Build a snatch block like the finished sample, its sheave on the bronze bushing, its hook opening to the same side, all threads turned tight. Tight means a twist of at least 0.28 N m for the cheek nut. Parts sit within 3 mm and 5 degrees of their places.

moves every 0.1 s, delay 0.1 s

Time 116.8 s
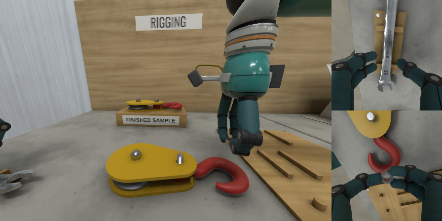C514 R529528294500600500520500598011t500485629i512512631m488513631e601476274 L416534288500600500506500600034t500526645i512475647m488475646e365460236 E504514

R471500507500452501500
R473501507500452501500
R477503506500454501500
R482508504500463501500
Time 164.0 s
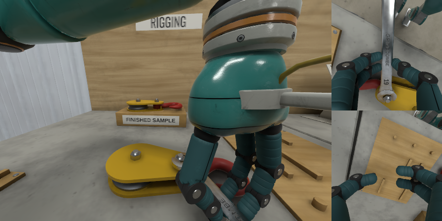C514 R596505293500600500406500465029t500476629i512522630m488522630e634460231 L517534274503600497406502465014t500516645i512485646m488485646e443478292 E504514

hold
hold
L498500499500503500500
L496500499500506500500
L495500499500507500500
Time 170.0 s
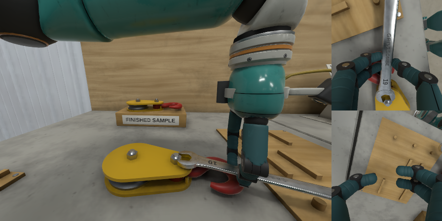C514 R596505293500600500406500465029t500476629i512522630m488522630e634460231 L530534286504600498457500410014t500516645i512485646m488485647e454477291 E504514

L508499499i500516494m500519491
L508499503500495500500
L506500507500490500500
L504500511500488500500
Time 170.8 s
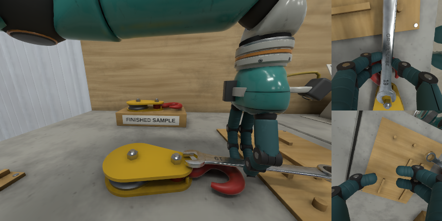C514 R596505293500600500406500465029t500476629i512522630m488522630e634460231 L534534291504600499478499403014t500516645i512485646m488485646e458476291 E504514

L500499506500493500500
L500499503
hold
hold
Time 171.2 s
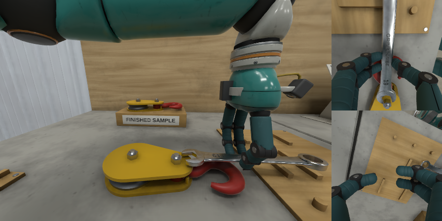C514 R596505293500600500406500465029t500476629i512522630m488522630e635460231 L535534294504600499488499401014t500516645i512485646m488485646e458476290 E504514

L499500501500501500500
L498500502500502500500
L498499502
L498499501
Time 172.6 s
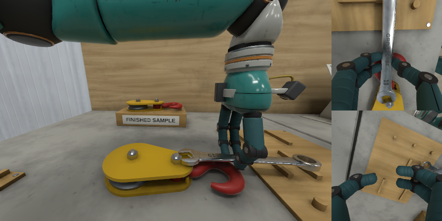C514 R596505293500600500406500465029t500476629i512522630m488522630e634460231 L533534295504600499486499401014t500516645i512485646m488485646e456477291 E504514

L494499499
L494500499
L494500499
L495499500
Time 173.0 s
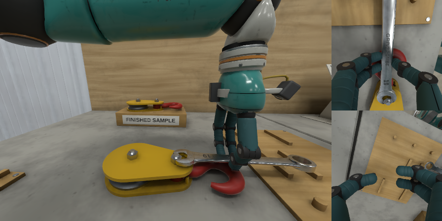C514 R596505293500600500406500465029t500476629i512522630m488522630e634460231 L530535295504600499486499401014t500516645i512485646m488485646e454477291 E504514

L497499500
hold
hold
hold
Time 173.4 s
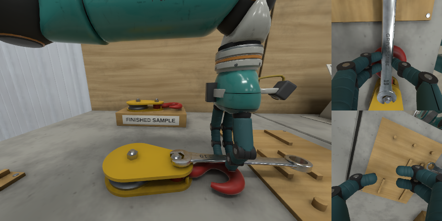C514 R596505293500600500406500465029t500476629i512522630m488522630e634460231 L529534294504600499486499401014t500516645i512485646m488485646e452477292 E504514

hold
Li500517493m500518492
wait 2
L500500499500501500500
L499500497500504500500
L499499495500507500500
L499499494500508500500
L499499494500508500500
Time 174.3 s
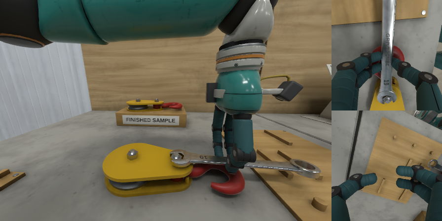C514 R596505293500600500406500465029t500476629i512522630m488522630e634460231 L528534293504600498479499402014t500516645i512485646m488485646e452477292 E504514

L499500494500508500500
L499500494500508500500
L499499495500508499500
L498499495500508499500
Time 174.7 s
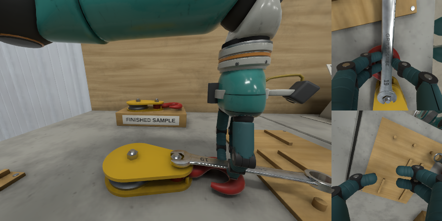C514 R596505293500600500406500465029t500476629i512522630m488522630e634460231 L528535290504600498468499405014t500516645i512485646m488485646e452477292 E504514

L498499494500508500500
L498500494500508500500
L498500494500509500500
L498500495500509500500
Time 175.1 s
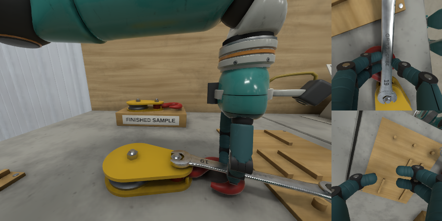C514 R596505293500600500406500465029t500476629i512522630m488522630e634460231 L527534288504600498458500409014t500516645i512485646m488485646e451477292 E504514

L498499495500508500500
L497499495500508500500
L497499494500508500500
L497500495500508500500
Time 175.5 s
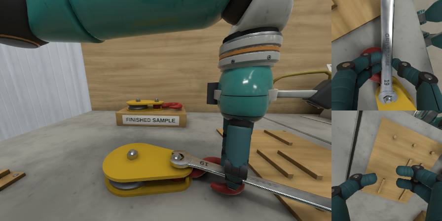C514 R596505293500600500406500465029t500476629i512522630m488522630e634460231 L526534285504600497446500416014t500516645i512485646m488485646e450477292 E504514

L497500495499508500500m500517493
L497500495499509500500
L496499495500509500500
L496499495500508500500
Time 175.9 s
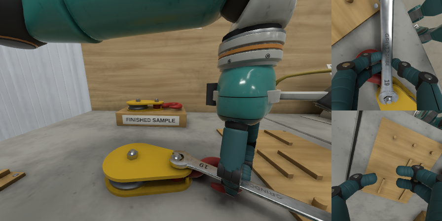C514 R596505293500600500406500465029t500476629i512522630m488522630e634460231 L525535283503600496436499423014t500516645i512484647m488485646e449477292 E504514

L496499495500508500500
L496499495500509500500
L496499496500509500500
L496500496500508501500
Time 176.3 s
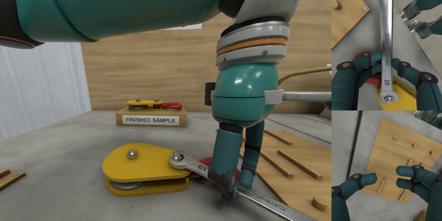C514 R596505293500600500406500465029t500476629i512522630m488522630e634460231 L523534281503600496427500432014t500516645i512484647m488485646e448477292 E504514

L497500497
hold
hold
hold
L498499499500504500500
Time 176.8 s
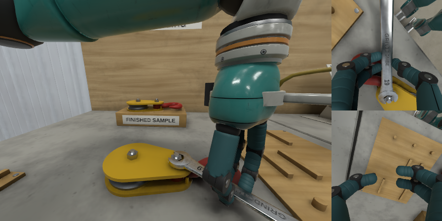C514 R596505293500600500406500465029t500476629i512522630m488522630e634460231 L522535280502600496423499436014t500516645i512484647m488485646e448477292 E504514

L496499497500508500500
L495500496500509500500
L495500496500509500500
L495499497500508500500
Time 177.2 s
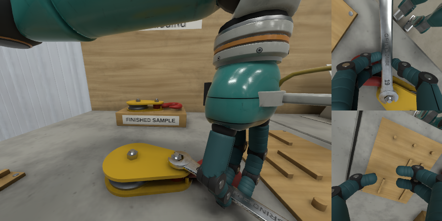C514 R596505293500600500406500465029t500476629i512522630m488522630e634460231 L521534278502600496418499443014t500516645i512484647m488485646e447477292 E504514

L494499497499508500500
L494499497499509500500
L494500497500509500500
L494500497500509500500
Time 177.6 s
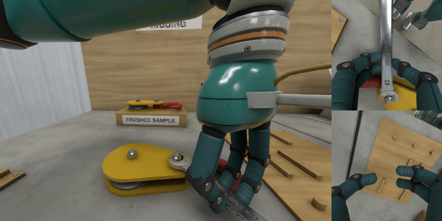C514 R596505293500600500406500465029t500476629i512522630m488522630e634460231 L519534277502600495412499453014t500516645i512484647m488485646e445477292 E504514

L494499498500508500500
L496499499500505500500i500519492m500516493
hold
hold
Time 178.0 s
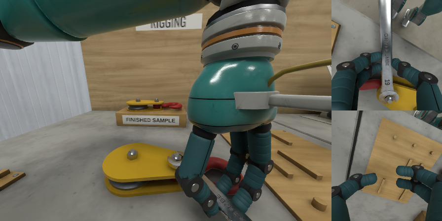C514 R596505293500600500406500465029t500476629i512522630m488522630e634460231 L517534276501600495407500462014t500516645i512484647m488485646e443477292 E504514

L497500500500504500500
L495499499500507500500
L494499498500508500500
L494500499500508501500
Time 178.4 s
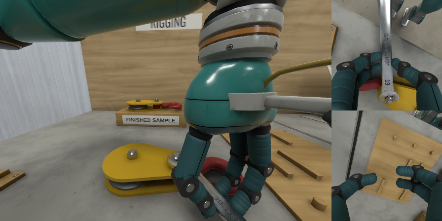C514 R596505293500600500406500465029t500476629i512522630m488522630e634460231 L516534275501600495406500467014t500516645i512484647m488485646e442477292 E504514

L495500500
L497500500500502500500
hold
L499499501
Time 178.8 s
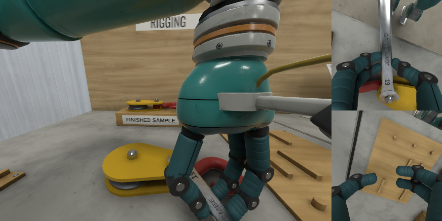C514 R596505293500600500406500465029t500476629i512522630m488522630e634460231 L514534274501600495403499474014t500516645i512484647m488485646e441477292 E504514

hold
L501500502500496500500
L503500501500492500500
L507500496
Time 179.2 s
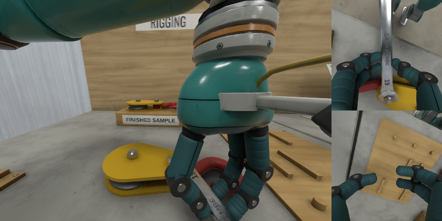C514 R596505293500600500406500465029t500476629i512522630m488522630e634460231 L515535275501600495405500470014t500516645i512484647m488485646e441477292 E504514

L510498489500498501500
L510493487
L506488490501499500500
L496490497501491499500
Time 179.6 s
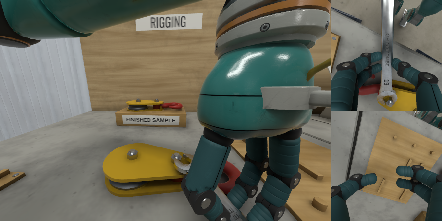C514 R596505293500600500406500465029t500476629i512522630m488522630e634460231 L518533271500600495406499467014t500516645i512485646m488485646e446477292 E504514

L484496502500481500500
L472499506500469500500
L464499507500459500500
L460498507500454500500
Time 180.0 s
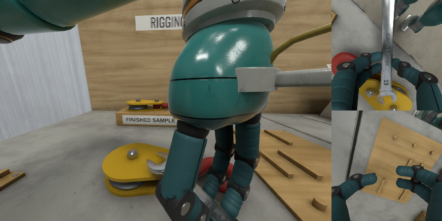C514 R596505293500600500406500465029t500476629i512522630m488522630e634460231 L510531272502600497424500436014t500516645i512485646m488485646e439475292 E504514

L458498508500452501500
L458499508500451501500
L457499508500450501500
L458499508500451501500
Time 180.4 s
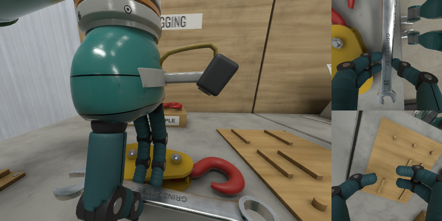C514 R596505293500600500406500465029t500476629i512522630m488522630e634460231 L492530275504600499486500401014t500516645i512485646m488485646e419474289 E504514

L457499508500451501500
L458499508500452501500
L458498509500451501500
L458498508500452500500
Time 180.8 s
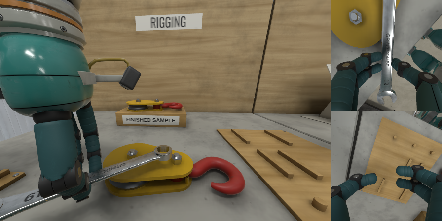C514 R596505293500600500406500465029t500476629i512522630m488522630e635460231 L475530277503600501549500413014t500516645i512485646m488485646e399472280 E504514

L457499508500451500500e462488468
L458499508499451501500e467487468
L458499508499451501500e470487467
L459498508500452500500
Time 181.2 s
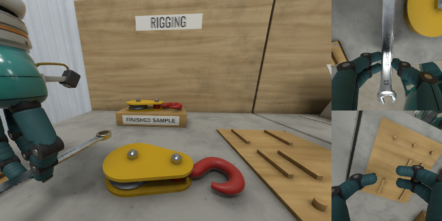C514 R596505293500600500406500465029t500476629i512522630m488522630e635460231 L454530281501600502597500477014t500516645i512485646m488485646e383468267 E504514

L458499508500452501500
L458498508500452501500
L458499508500452500500t500478489m500516494
L460500508500451500500
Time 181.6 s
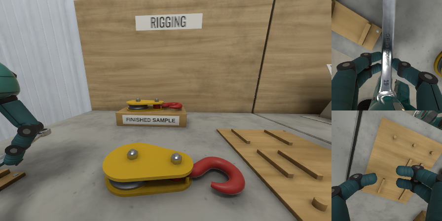C514 R596505293500600500406500465029t500476629i512522630m488522630e635460231 L436529285499600502588500548014t500516645i512485646m488485646e372463251 E504514

L463501507500451500500
L467505506500452500500
L471511505500455500500
L481518504500470500500
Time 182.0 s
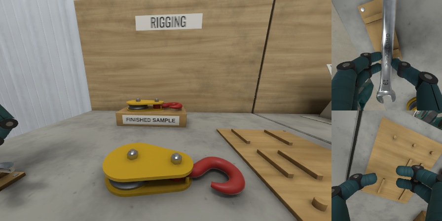C514 R596505293500600500406500465029t500476629i512522630m488522630e635460231 L420531287498600501532500595014t500516645i512485646m488484646e367459239 E504514

L489522502500486501500
L496518501500495501500
L499510501
L500504500
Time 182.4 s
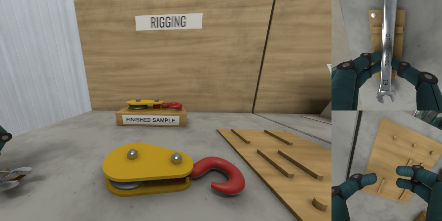C514 R596505293500600500406500465029t500476629i512522630m488522630e635460231 L416539288498600500512500599014t500516645i512485646m488484647e366461238 E504514

hold
L501500500
hold
L500500500
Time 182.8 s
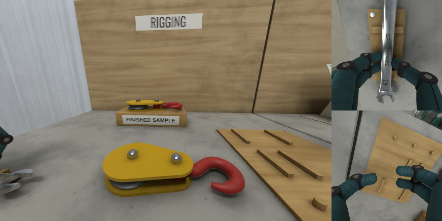C514 R596505293500600500406500465029t500476629i512522630m488522630e635460231 L416540288497600501512500599014t500516645i512485646m488484647e366461238 E504514

hold
L500500500500500499500t500484493i500514494m500513495
Lt500494498i500505498m500504499
Lt500501500i500499500m500499500
Lt500502500i500498500m500498500
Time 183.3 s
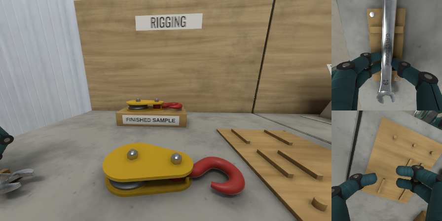C514 R596505293500600500406500465029t500476629i512522630m488522630e635460231 L416540288498600500512500599015t500516645i512484647m488484647e366461238 E504514

Lt500503500i500497500m500497500
Lt500504500i500496500m500496500
Lt500509500i500492500m500492500
Lt500507500
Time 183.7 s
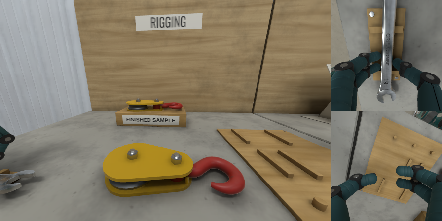C514 R596505293500600500406500465029t500476629i512522630m488522630e634460231 L416540288498600501512500599021t500520645i512481647m488481647e366461238 E504514

hold
hold
L500498499t500501500
L500485499
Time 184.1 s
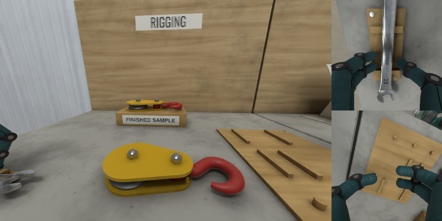C514 R596505293500600500406500465029t500476629i512522630m488522630e634460231 L416540288498600501512500599035t500526645i512474647m488474647e366461238 E504514

L500470500
L500455500
L501448499
L500453499
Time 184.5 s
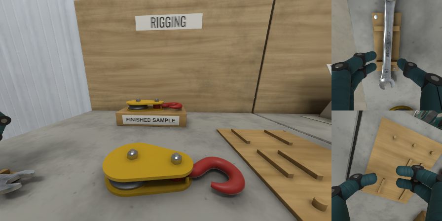C514 R596505293500600500406500465029t500476629i512522630m488522630e635460231 L416528288498600501512499599036t500527645i512474647m488474647e366457235 E504514

L500465500e502490497
L500482500e502494500
L500494500e501497500
hold
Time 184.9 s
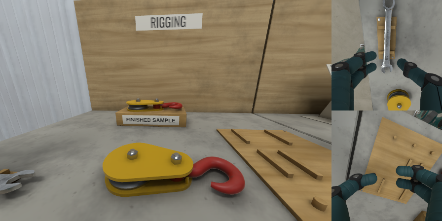C514 R596505293500600500406500465029t500476629i512522630m488522630e634460231 L416512288498600501512499599036t500527645i512474647m488474647e366453233 E504514

hold
hold
hold
hold
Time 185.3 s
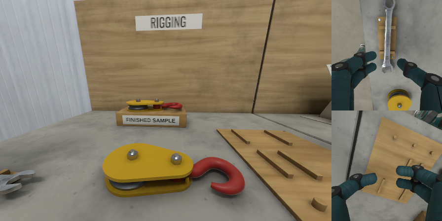C514 R596505293500600500406500465029t500476629i512522630m488522630e634460231 L416512288498600501512500599036t500527645i512474647m488474647e367453233 E504514

hold
hold
hold
hold
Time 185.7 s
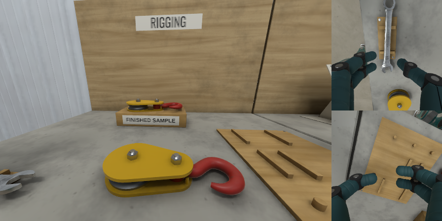C514 R596505293500600500406500465029t500476629i512522630m488522630e634460231 L416512288498600501512500599036t500527645i512474647m488474647e367453233 E504514

hold
hold
hold
hold
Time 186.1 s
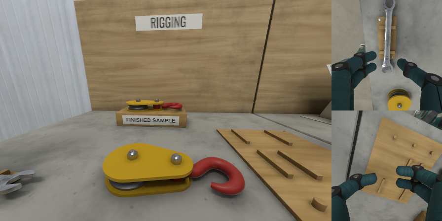C514 R596505293500600500406500465029t500476629i512522630m488522630e634460231 L416513288498600501512500599036t500527645i512474647m488474647e367453233 E504514

done
